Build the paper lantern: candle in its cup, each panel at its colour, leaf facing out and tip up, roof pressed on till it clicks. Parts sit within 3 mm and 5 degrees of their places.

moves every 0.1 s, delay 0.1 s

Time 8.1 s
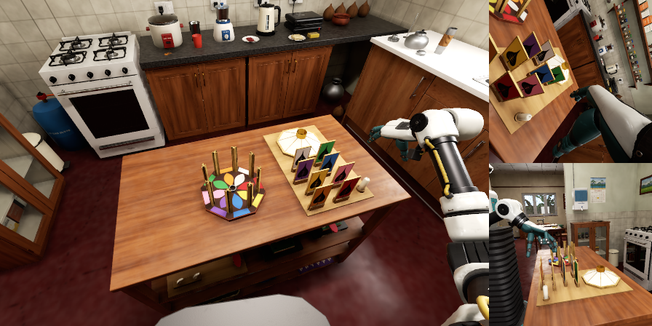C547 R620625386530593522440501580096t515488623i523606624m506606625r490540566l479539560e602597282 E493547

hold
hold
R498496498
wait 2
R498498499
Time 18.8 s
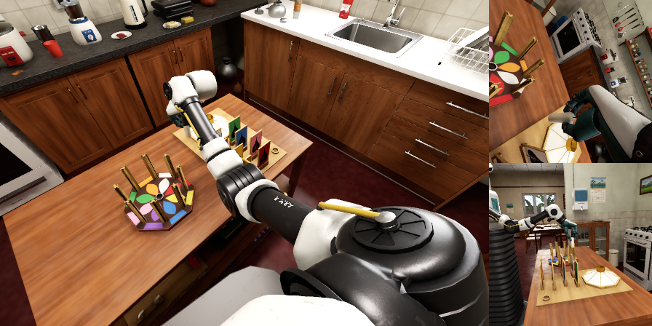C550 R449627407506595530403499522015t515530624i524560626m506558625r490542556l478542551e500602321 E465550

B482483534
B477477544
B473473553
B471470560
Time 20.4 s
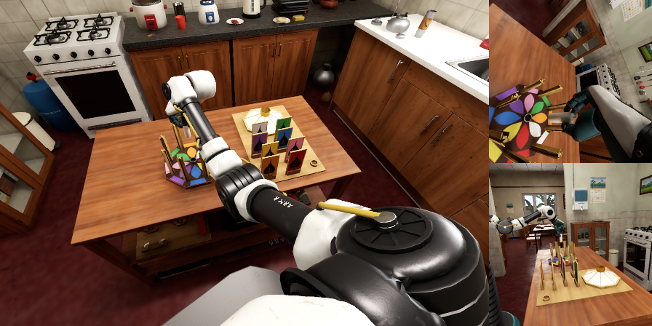C550 R448627407506595530403499522015t516530624i524561626m506558626r490543556l478542551e499602321 E465550

hold
hold
R501509498
R498522498500500499500t501511496
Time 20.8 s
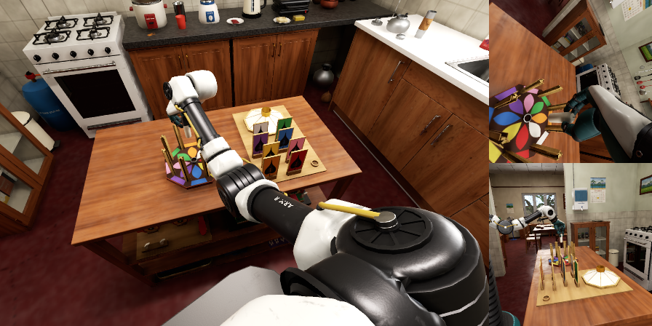C550 R449627408506595530403499523015t516530624i524561626m506558626r490543556l478542551e500602321 E465550

R496534498
R496538499501500499500
R497542499500500498500t500512497i499491497
R497539499
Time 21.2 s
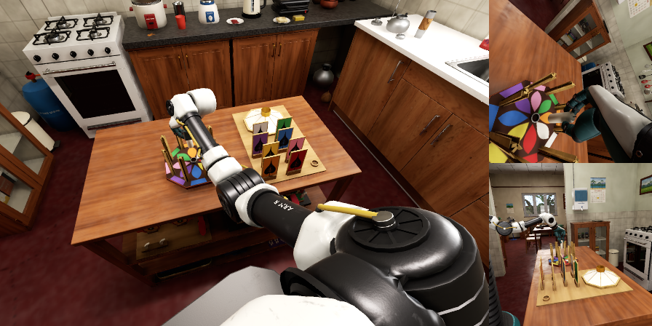C550 R447643408508595530403501523015t516530623i524561626m506558626r490543556l478542551e500604319 E465550

R498534499t501513497m500495498
R499529498501500500500t502515496i498490497m500494497
R500521498t502513496i498491497m500495497
R500514498t501510497i498492498m500496498
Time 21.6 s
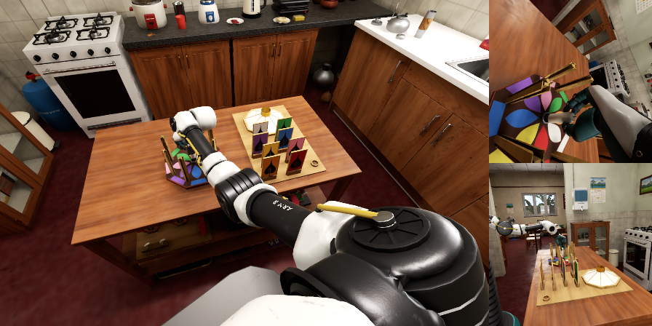C550 R447658408509595529403502522014t515530624i524560626m506558625r490543556l478542551e499603318 E465550

R500506499
R500500499
Rt502511497
hold
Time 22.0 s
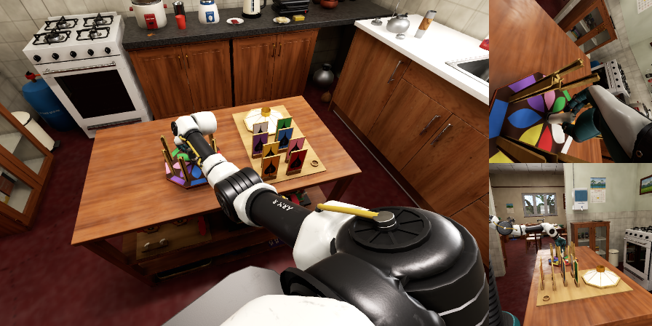C550 R447661408509595530403502523015t514530624i524560626m506558625r490543556l478542551e499603319 E465550

hold
R500499499
R500500500499500500500
R500501500
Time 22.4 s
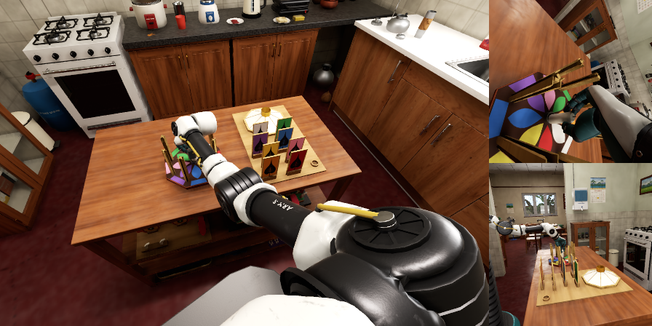C550 R447662408509595529403502522015t515530624i524560626m506558625r490543556l478542551e499603319 E465550

R500502500
R500504498
R500504498
R500506498t502512497i499492497
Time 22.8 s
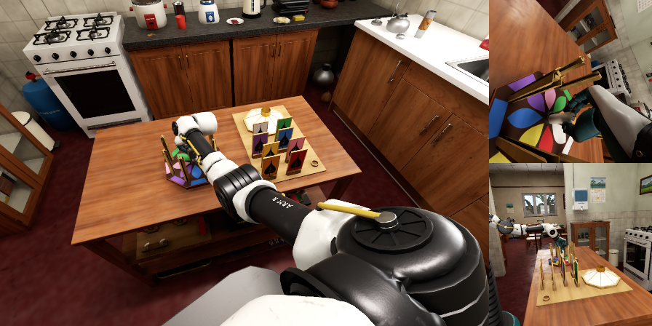C550 R447663408509595529403502523014t514530624i524560626m506558625r490543556l478542551e498601320 E465550

R501507498t502513496i498491496m500495498
R501498498t503515496i498490497m500494498
Ri498490497
hold
